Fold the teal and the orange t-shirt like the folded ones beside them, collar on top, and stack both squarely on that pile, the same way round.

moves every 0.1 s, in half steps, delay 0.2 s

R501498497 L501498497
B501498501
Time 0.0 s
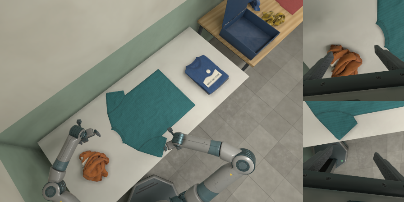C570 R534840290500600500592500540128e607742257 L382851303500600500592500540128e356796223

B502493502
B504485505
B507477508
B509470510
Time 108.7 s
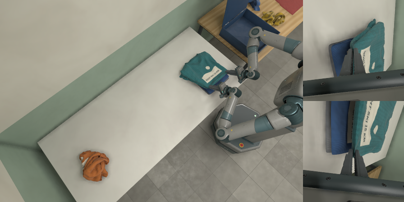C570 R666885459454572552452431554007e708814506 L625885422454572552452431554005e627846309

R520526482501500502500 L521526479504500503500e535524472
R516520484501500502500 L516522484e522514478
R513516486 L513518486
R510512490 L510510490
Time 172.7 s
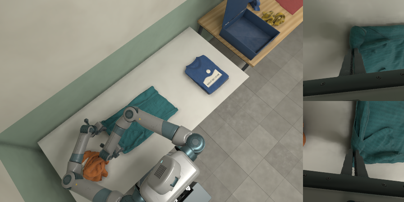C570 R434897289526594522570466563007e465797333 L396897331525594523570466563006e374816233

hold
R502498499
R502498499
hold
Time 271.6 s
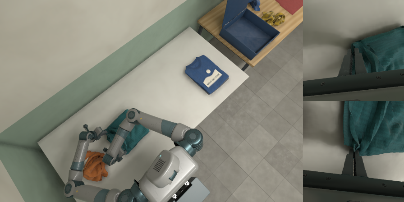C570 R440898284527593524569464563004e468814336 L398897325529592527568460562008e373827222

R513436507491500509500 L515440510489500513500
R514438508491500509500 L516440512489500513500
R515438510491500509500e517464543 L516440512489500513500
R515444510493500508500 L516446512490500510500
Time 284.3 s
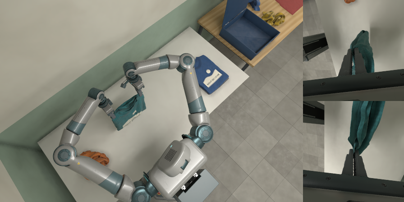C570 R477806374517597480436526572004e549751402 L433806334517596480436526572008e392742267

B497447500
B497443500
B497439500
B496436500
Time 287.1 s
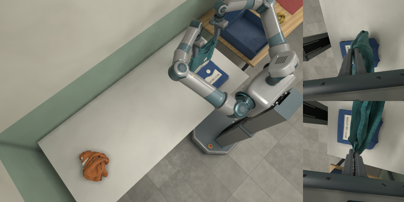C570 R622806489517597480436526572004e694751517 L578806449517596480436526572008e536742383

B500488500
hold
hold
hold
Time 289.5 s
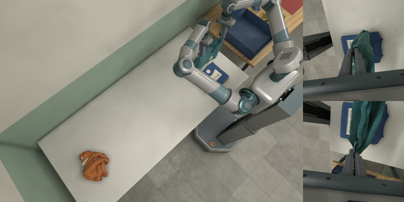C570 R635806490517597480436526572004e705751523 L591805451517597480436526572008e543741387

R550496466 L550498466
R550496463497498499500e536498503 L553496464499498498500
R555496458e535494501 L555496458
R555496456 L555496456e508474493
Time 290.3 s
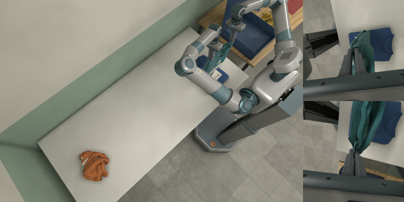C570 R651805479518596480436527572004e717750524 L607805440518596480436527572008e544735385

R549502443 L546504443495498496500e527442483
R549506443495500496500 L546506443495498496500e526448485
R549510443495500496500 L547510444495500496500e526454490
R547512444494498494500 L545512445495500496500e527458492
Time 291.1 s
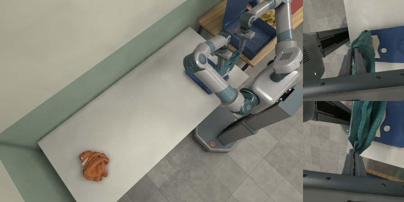C570 R667808463522595476437532570004e723750524 L622808423521595476437532570008e553716380

R525520470494500497500 L523520471495498496500e509494509
R519522473495500496500 L519522473495498496500e506500511
R517524477495500496500 L517524477495500496500e503504514
R514522481 L516524480e503506514
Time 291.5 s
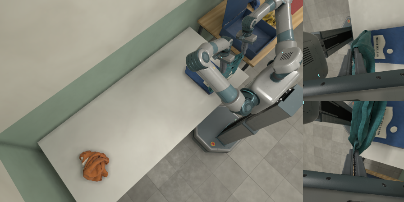C570 R671811458524593474437536570004e724751524 L627811418523594474437535569008e556713381

R512522484496500497500 L514522483498500496500e501508513
R511520487 L511520487e500508512
R509516488 L508516489e500508512
R506512490499500498500 L506514490499500498500e499508510
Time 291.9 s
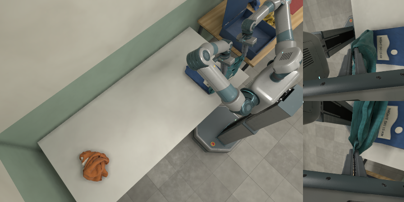C570 R673815455525593472438538569004e723753525 L629815415525593472438537569008e557713383

R504508491 L504508491e499506507
L503506494497500499500e498506505
R502502495
hold
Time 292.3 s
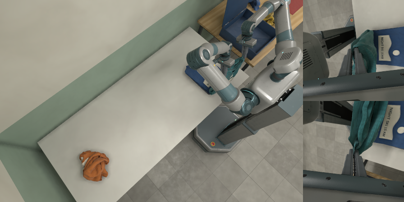C570 R675817454526592471439539569004e723755525 L630817414526592471438539569008e557713384

L501498497
hold
hold
hold
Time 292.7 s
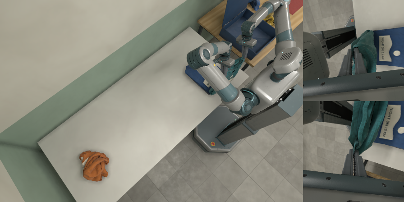C570 R675818454526592471439539569004e723755525 L631818414526592471438539568008e558714385

hold
L498498496
hold
hold
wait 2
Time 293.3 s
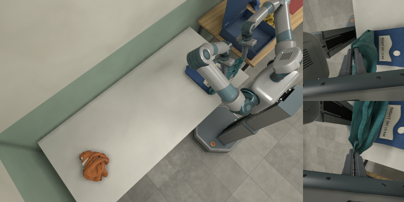C570 R675818454526592471439539569004e723755525 L630818414526592471438539568008e558714385

R499500498 L501500497
R497502499 L499502498
R496506502 L496506502
R493510504 L493510504
R490514508498500501500 L490516508
R488518511 L489520509
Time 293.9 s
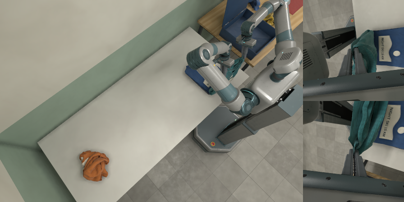C570 R674818454526592471439539569004e723756525 L630818414526592471438539568008e557714385

R485524515497500499500 L487524514499500498500
R484528516 L485528518
R479532521 L479532521
R477536524 L476536522499498498500
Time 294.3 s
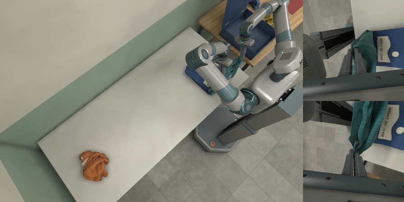C570 R673821456526592470439540568004e723759526 L628822416526592470439540568008e556717387

R473540529499500498500 L472542527
R471542530 L469544531
R467544535 L467546535499500498500
R466546537499500498500 L464546538
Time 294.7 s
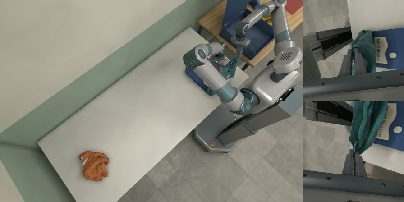C570 R669827460527591469439541568004e722763527 L625827420527591470439541568008e554722389

R464546538 L464546538499500498500
R464546538e478526501 L464546538499500498500
R464544538500500500500e480524502 L464544538499500498500
R464544538497500499500e478522501 L464544538
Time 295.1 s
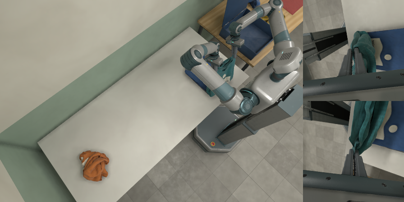C570 R663835466528590468440543567004e719769527 L619835426528591469439542567008e552729393

R464544538e477528499 L464546538497500499500
R464546538497500499500e472530499 L464546538497500499500e496550525
R466548537499500498500 L466546537496500497500e495554523
R466544537498500496500 L465544535e496550525
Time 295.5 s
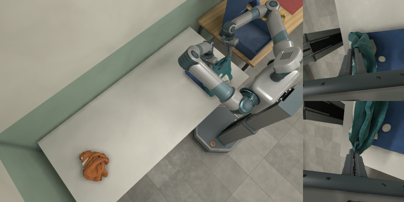C570 R658841472529590467440544567004e716772527 L614841432529590468440543567008e550737397

R467546536498500496500 L467548535498500496500e495556523
R466546537496500497500 L465548535496500497500e497556524
R466546537496500497500 L465546535496500497500e500556525
R467546536 L466546537496498497500e503556526
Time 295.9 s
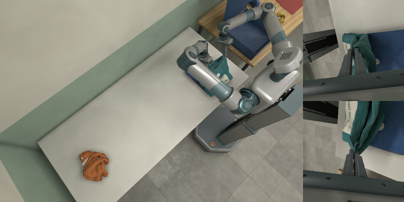C570 R651850479531589465441546566004e711777527 L607850440531589466441546566008e549745400

R467546535498500496500 L467546535496500497500
R468546534498500496500 L468546534498500496500
R467546535496500497500 L468546534498500496500
R468546534496500497500 L468546534496500497500
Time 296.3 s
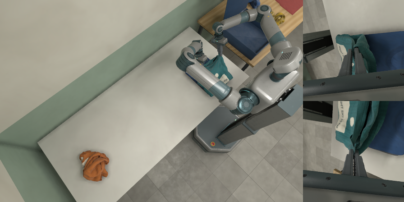C570 R646857485532588464441548565004e706782526 L602857445532588464441548565008e549754404

R468546534496500497500 L468546534496500497500e506574524
R468546534498498496500 L471546534496500497500e507578521
R470546533498498496500 L470546533495500496500e510582522
R469546531497500495500 L469546531495498496500e516574525
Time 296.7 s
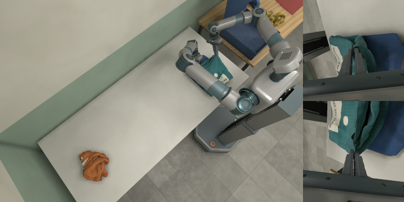C570 R640866492534586461443551564004e700787525 L596866452534586462443551564008e550763408

R471544530495500496500e446530482 L470546528495500496500
R473544529494500494500 L474544528494500494500
R476540527495500496500 L476540527494500494500e528572526
R479538523495500496500 L477538524494500494500e528578521
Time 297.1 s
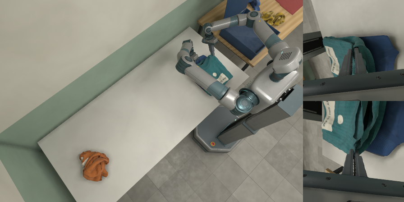C570 R636873497536584460444554562004e693792522 L592873457536584460444554562008e552775411

R479534521495500496500 L479534521495500496500e529576523
R482528517495500496500 L482532517495500496500
R485524515 L485526515496500497500
R489520513496500497500 L488522511496500497500
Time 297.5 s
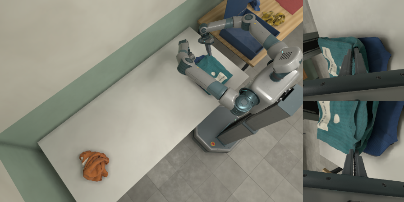C570 R631880502539581456445558560004e685797519 L587880462540581457446558561008e556786415

R491516509 L490516508
R492514507 L494512506497500499500
R496508505499500498500 L495508503
R496506502 L496506502
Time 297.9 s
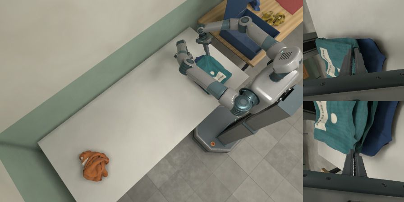C570 R629884504540579454447561559004e680800516 L585885464541579455447561559008e560792418

hold
hold
hold
hold
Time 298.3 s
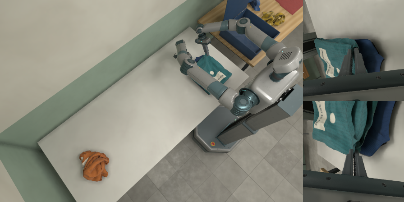C570 R628886505541579454447562558004e678802515 L584886465541579455447561559008e562795419

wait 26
R498498501 L498500501
R495500507504500503500 L494502506504500503500
R489506513507500505500 L489506513507500505500
R485510518511498508500 L485510518509500509500
R485516518513498511500 L485516518513500511500
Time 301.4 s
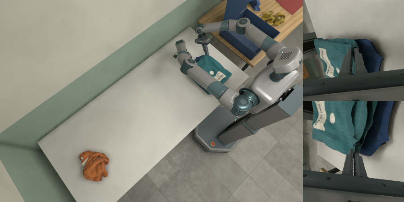C570 R628886506541579454447561559004e677802515 L583886466541579455447561559008e562795420

R484520516513500511500 L485520515513500511500
R488520511512500509500 L488520511512500509500
R492518507509500509500 L492516507508500507500
L495512503506500506500
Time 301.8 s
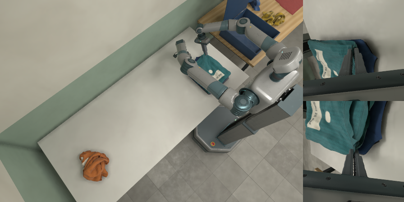C570 R625889509537584460444555562004e678801515 L581889469537584460444555562008e562794419

hold
hold
hold
hold
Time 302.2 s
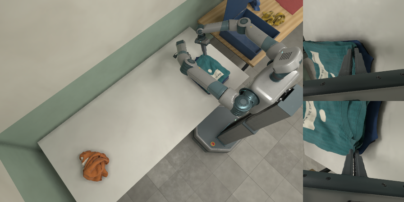C570 R624891510534587463442550564004e679802516 L580891470534586462443551564008e561794419

R499500498500502500515 L499500498503500501510
R500500500502502499522 L499502498504500503518
R498500501 L498500501
R496498502 L498498501
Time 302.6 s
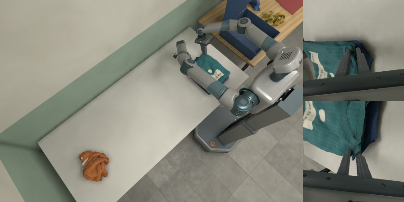C570 R624891510533587463442550564025e679802516 L580891470534586463442550564026e561794419

R495498503501500502500 L495498503501500502500
R494498506504500503500 L494498506504500503500
R487498514508500507500 L487498514506500506500
R479496521510500510500 L480496522510500510500
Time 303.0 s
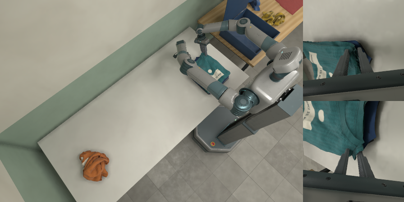C570 R623892511533587463442550565026e678802515 L579892471533587464442549565026e561794419

R473494529514500513500e491484500 L473496529514500513500e508482507
R470492533517500514503 L470492533518500515503e501478506
R470480533518500515500 L470480533518500515500e496470500
R474466528519500517506 L473466529520500516508e484456491
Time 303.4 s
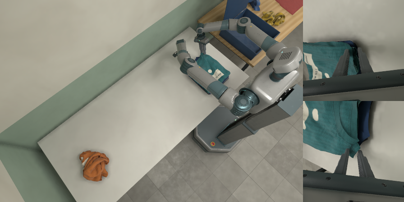C570 R620891515528590468440543568027e678801516 L576892475528591469439542567026e561792419

R482442521521500518500 L480444518521500518500
R490428510521500518500 L487428509521500518500
R495440503515500515500 L496438502
R500464500 L499462498508500507500
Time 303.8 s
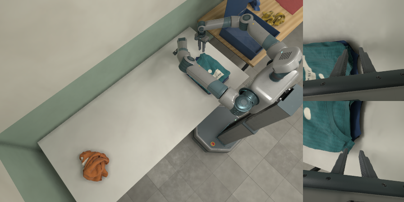C570 R616887519521595477437531571035e681795518 L571887480520595477436530571034e558784418

hold
hold
R499498498
hold
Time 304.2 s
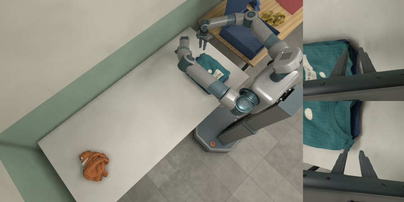C570 R615880520515597483435522573035e686790521 L571880480515598484435522573034e555776415

R502494495502500499500 L503494496500500500503
R502488495503502501500 L503488496503504501500
R503478494504508500508 L503478494503508501506
R504464491505514502500 L504466491505514502500
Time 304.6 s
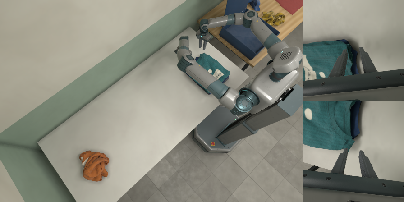C570 R615880520515597483435523573035e687789521 L571880480515598484435522573037e555776415

R508450486508520502511 L507450487508520502510
R513434479511528503500e529456511 L510436481511526503500e485442476
R517426472513532502511e532450512 L514424476513532502511
R520420466514534504500e536446512 L518422470513534502500
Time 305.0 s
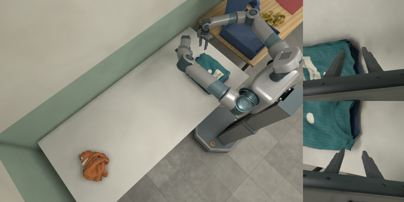C570 R616874519513598486441519579054e689786522 L571874479512598486441519579053e553771413

R523424462511536503508 L520422466511536503509
R523426460511538503500 L520426466511538503500
R526430456508542502507 L523428462508542502506
R529430454507544501500 L525430459508546502500
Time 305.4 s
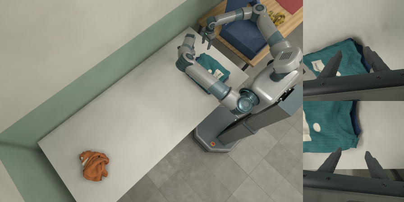C570 R619862514508599491457512590073e696778524 L574862475508599491457512590073e550759407

R533432448505546502506 L530432451505548502506
R537432443505548502500e533454502 L535434447505548502500
R542434436505548502506 L536436441505548502507
R545436432504550500500 L540436437505548502500
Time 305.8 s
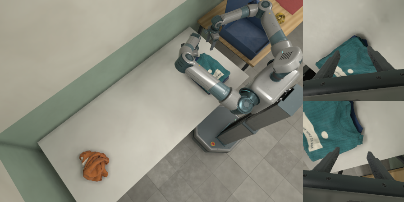C570 R624851507505600494481507598086e702771526 L578851468504600494481507598085e547750400

R548438426504550500507 L543438433504548500506e490456457
R550440422504550500500 L547440428504548500500
R553442418504548500506 L550442425504548500507
R557444413504548500500 L551444419505550502500
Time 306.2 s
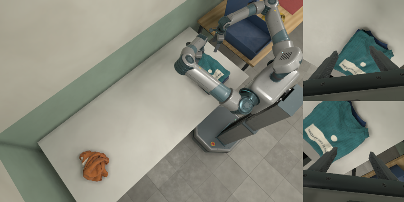C570 R631841496502600496509503600099e708763526 L585841459502600497508503600098e545742393

R556450414504546500504 L550448422504546503504
R550456422503540501500e510460492 L547456428504540503500
R541466438503532501500 L539468442503532501500
R530476456501522502500 L529478457502522499500
